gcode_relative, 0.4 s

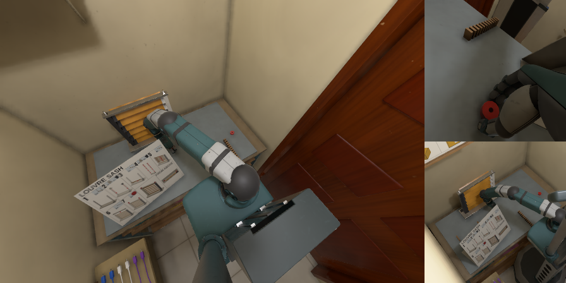R 553 148 814, 11 -17 -98, -99 -7 -10, 41, tips 15 19 124, 21 74 125, 4 75 125. Base. Camera -1 140 1695, 45 -25 -86, -49 -87 0

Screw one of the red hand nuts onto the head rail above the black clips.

G91 G1 X-0.1 Y-0.5 Z-2.6 A0.0 B0.0 C0.0 S11.5
M100 (thumb) 1.0 9.5 -2.2
M100 (index) -0.5 -6.3 -1.2
M100 (middle) 0.0 -3.2 -0.3
